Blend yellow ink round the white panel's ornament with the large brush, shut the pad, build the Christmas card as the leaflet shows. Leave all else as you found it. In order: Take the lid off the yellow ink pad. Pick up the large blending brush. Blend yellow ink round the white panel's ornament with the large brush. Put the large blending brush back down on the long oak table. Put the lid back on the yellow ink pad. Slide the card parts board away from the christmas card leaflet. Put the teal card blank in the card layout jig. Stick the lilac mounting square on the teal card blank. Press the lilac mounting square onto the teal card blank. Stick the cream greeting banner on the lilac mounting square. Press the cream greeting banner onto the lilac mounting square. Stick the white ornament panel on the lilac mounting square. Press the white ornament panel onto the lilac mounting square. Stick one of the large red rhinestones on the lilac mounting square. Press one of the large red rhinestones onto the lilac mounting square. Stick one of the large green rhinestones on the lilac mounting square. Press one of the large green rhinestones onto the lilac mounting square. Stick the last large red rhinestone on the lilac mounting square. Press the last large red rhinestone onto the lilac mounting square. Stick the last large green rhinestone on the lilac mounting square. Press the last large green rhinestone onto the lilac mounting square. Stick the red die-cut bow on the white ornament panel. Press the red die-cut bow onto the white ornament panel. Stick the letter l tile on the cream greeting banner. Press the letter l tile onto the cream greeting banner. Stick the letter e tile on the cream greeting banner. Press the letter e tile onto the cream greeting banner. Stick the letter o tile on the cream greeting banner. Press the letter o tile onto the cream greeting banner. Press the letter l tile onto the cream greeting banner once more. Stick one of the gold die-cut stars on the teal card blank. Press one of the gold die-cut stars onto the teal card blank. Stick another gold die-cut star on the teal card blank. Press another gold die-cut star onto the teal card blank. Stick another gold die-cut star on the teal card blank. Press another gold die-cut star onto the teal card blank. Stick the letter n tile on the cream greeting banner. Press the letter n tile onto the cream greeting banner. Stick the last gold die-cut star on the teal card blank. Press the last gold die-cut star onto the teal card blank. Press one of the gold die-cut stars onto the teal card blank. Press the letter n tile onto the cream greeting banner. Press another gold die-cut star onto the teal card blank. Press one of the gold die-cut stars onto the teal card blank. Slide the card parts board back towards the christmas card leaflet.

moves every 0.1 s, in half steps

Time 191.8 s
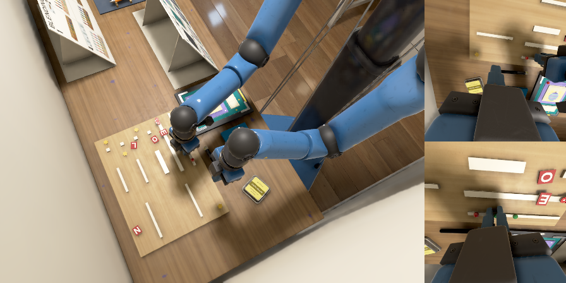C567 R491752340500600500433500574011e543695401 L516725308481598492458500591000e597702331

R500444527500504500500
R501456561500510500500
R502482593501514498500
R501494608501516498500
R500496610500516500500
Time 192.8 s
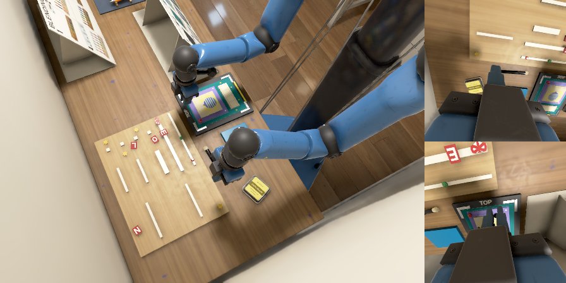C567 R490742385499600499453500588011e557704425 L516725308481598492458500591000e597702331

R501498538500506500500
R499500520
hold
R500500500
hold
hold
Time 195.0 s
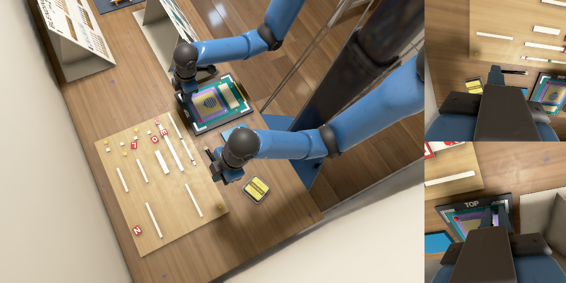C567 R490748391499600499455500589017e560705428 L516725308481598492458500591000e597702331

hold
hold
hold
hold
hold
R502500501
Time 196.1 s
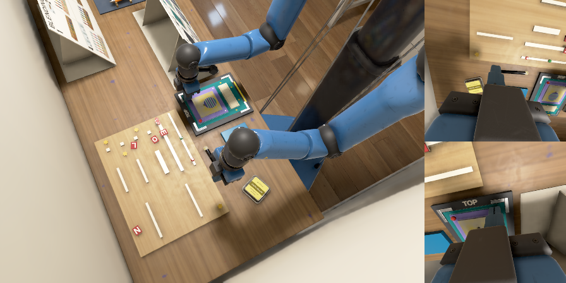C567 R491750391499600499455500589001e562705429 L516725308481598492458500591000e597702331

hold
R505480487501498498520
R507460468501496498500
R507464438500492500500
R510484413500488500500
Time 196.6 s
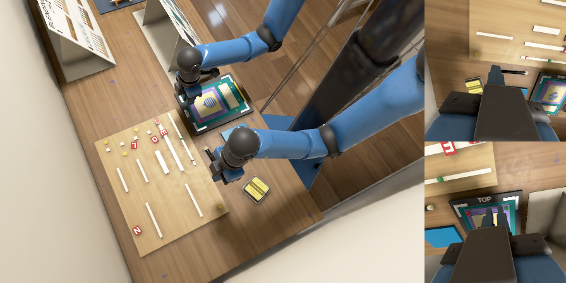C567 R493744382499600499451500587020e559705426 L516725308481598491458500591000e597702331

R510494400500488500500
R510496400501488498500
R512496401501486498500
R512494401498486499500
R512494401498488499500
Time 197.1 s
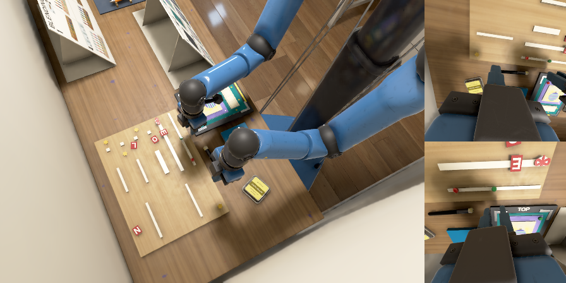C567 R497743354500600500440500580021e551701413 L516725308481598491458500591000e597702331

R511494403500488500500
R510496413500488500500
R509496428498490499500
R506496449497492501500
R503498468
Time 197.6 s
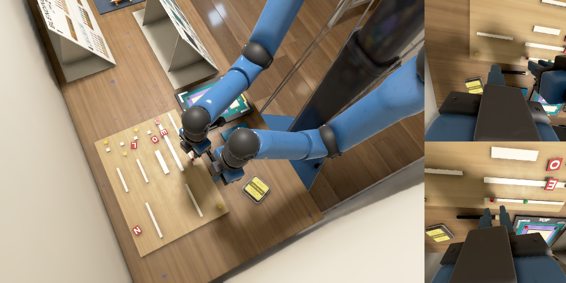C567 R499742334500600501433499574021e546695399 L516725308481598492458500591000e597702331

R501500485
R500498496
hold
hold
R500500500
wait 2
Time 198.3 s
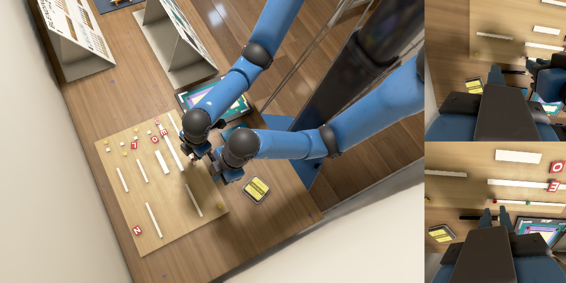C567 R499742333500600500433500574021e546694398 L516725308481598492458500591000e597702331

R502526501501498498500
R502550501
R501544503
R500526500
R500516500
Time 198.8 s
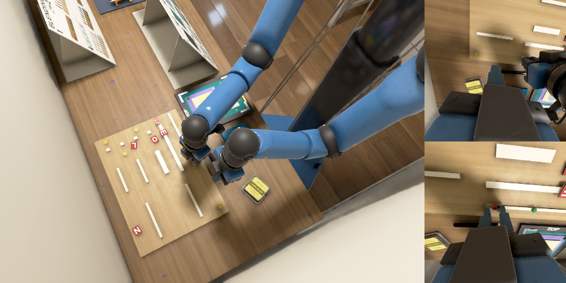C567 R499751333501600501432500574021e546695398 L516725308481598492458500591000e597702331

R500508500
R502504501
hold
hold
R500498500500500500486
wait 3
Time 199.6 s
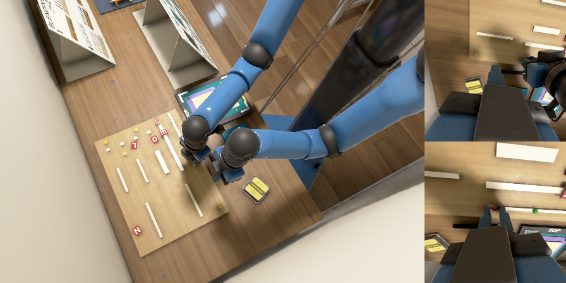C567 R500752333500600500432500574021e546695398 L516725308481598492458500591000e597702331

hold
R500500500
hold
hold
R502470510
R505444525500502500500
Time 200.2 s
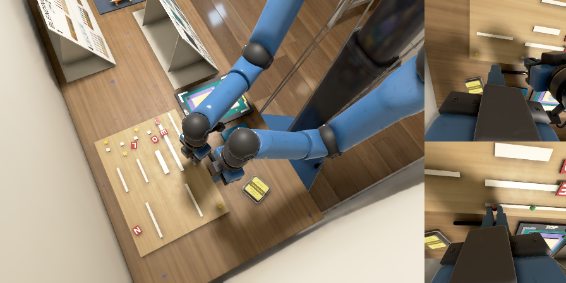C567 R500747335500600500432500574011e546695399 L516725308481598492458500591000e597702331

R516456557500506500500
R525482589500510500500
R528494604500512500500
R526496607501512498500
R527498606503512499500
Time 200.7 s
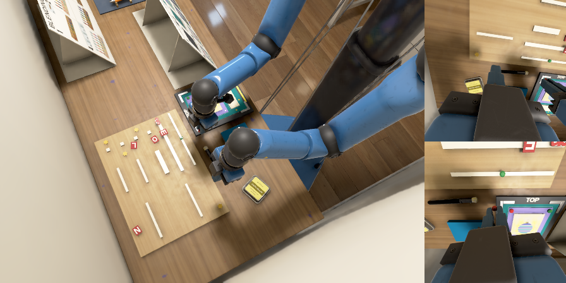C567 R506743359500600499440501580011e556703416 L516725308481598492458500591000e597702331

R528498604503512499500
R527498606503512499500
R527498606503512499500
R527496606503510499500
R528496604500510500500
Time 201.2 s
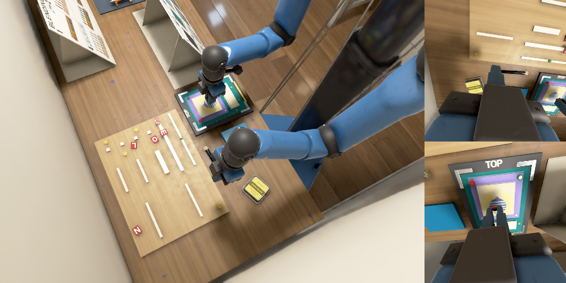C567 R513742388501600500449500586011e571706433 L516725308481598492458500591000e597702331

R525498591500510500500
R520498575503508499500
R514498556503506499500
R510500539502504501500
R504500518502502501500
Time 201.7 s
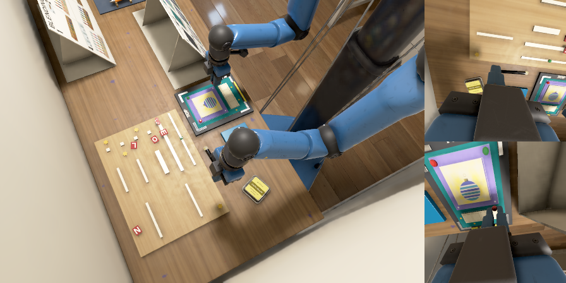C567 R517741404501600500454500589011e584705440 L516725308481598492458500591000e597702331

R502500505
hold
hold
hold
R502528501500502500500
R503552499
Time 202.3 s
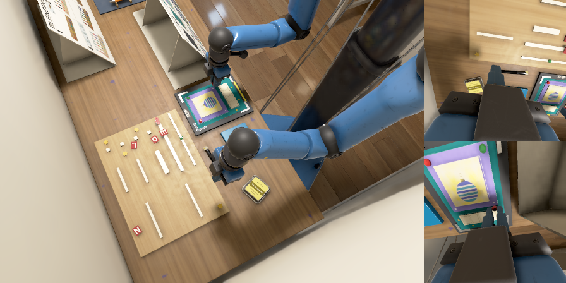C567 R517746405501600501455500589011e585704441 L516725308481598492458500591000e597702331

R503544499
R502524501
R502512501
R500506500499500502510
R500502500500500500506
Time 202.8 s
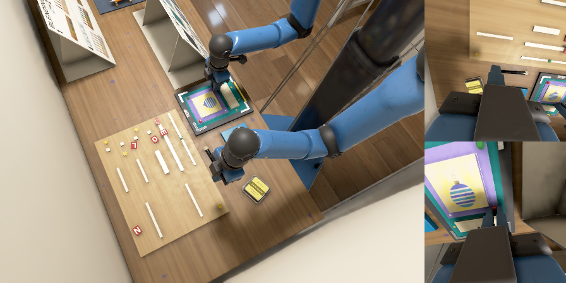C567 R517751404500600501455500589011e587704442 L516725308481598492458500591000e597702331

hold
hold
hold
hold
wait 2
R500498500
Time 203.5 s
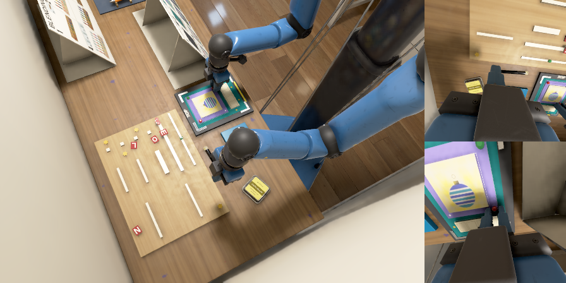C567 R517751404501600501455500589017e586704442 L516725308481598492458500591000e597702331

R500488500
R500480500
R500484500
hold
hold
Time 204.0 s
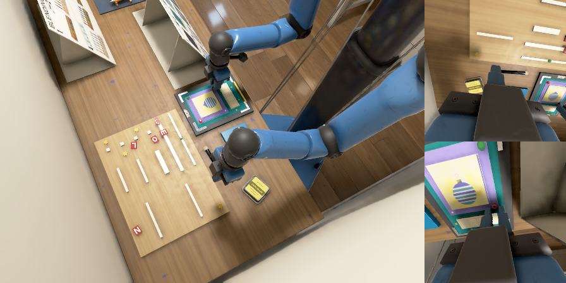C567 R517748405501600501455500589017e586704441 L516725308481598492458500591000e597702331

R500500500500500500489
hold
hold
hold
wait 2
R498502499
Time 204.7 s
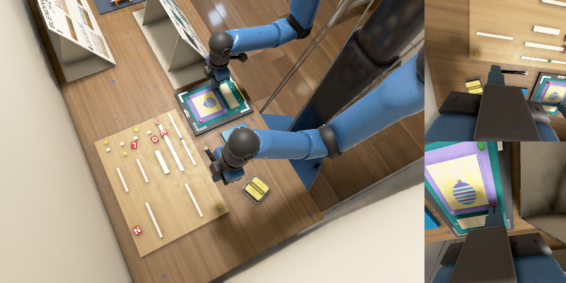C567 R517748404501600501455500589001e586704441 L516725308481598492458500591000e597702331

R491508495
R486514493
R491510495
hold
R498506499
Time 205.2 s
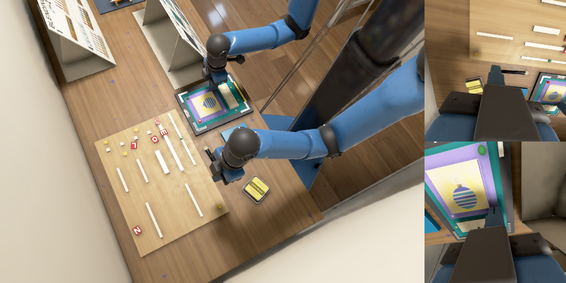C567 R515750403501600501455500589001e584705440 L516725308481598492458500591000e597702331

hold
hold
hold
R493480487500498500520
R485460472497496501500
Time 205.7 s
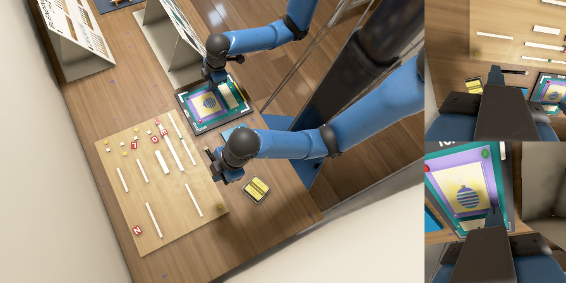C567 R515748402501600501454500589001e583705440 L516725308481598492458500591000e597702331

R471466447497492501500
R459484426500488500500
R455494417500488500500
R453496416500488500500
R453494416500486500500
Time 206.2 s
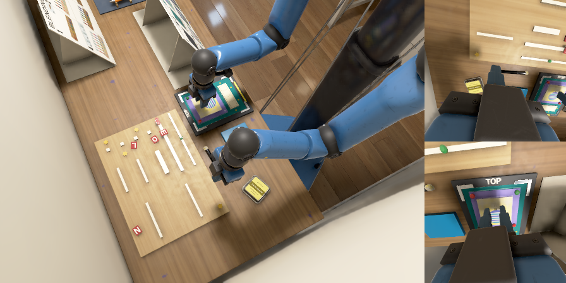C567 R503743381501600501445500583021e566705429 L516725308481598491458500591000e597702331

R453494416499486502500
R453494416497486501500
R457496417498488499500
R461496426500490500500
R465496440499490502500
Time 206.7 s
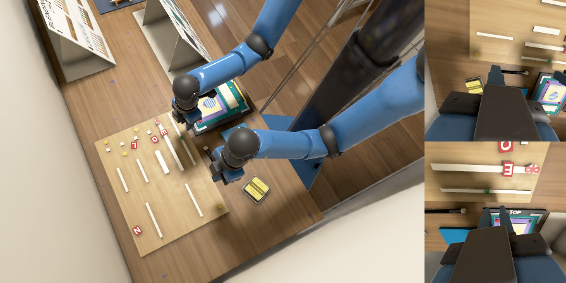C567 R491742359500600501435500576021e549701413 L516725308481598491458500591000e597702331

R475496456497492501500
R485496472
R493498487499498502500
hold
hold
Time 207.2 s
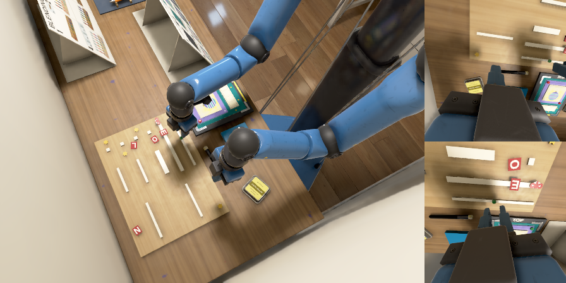C567 R488742353500600500433500574021e545698408 L516725308481598492458500591000e597702331

hold
R500500500
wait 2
R504526500
R506550501
R504544500
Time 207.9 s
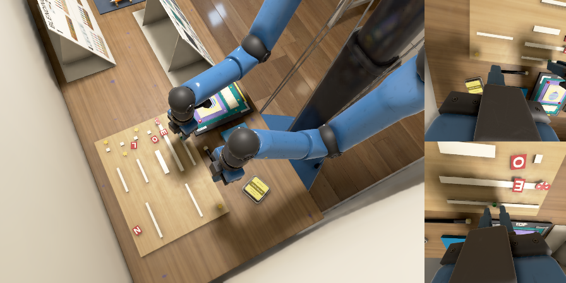C567 R489749353500600500433500574021e546699409 L516725308481598492458500591000e597702331

R501524498
R500514500
R500510500
hold
hold
R500498500500500500486
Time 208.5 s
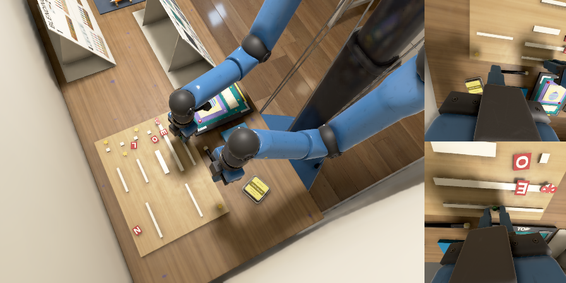C567 R489752353500600500433500574021e546699409 L516725308481598492458500591000e597702331

hold
R500500500
hold
hold
hold
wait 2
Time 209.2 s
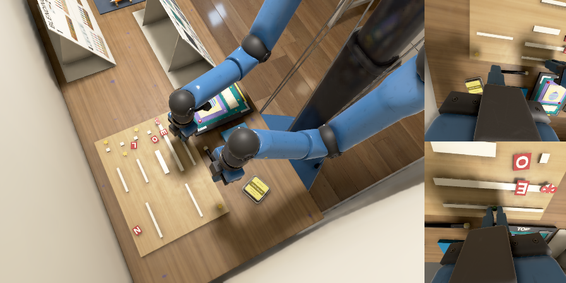C567 R489752353500600500433500574011e546699409 L516725308481598492458500591000e597702331

R508470506
R520444514500504500500
R546456532501510498500
R575480551501514498500
R588492560500516500500
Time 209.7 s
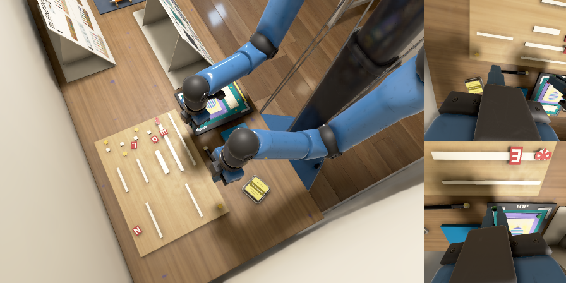C567 R501743362500600500439500579011e554702416 L516725308481598492458500591000e597702331

R590494561500516500500
R588496560501518498500
R586496560501518498500
R577498552501514498500
R565498544501512498500
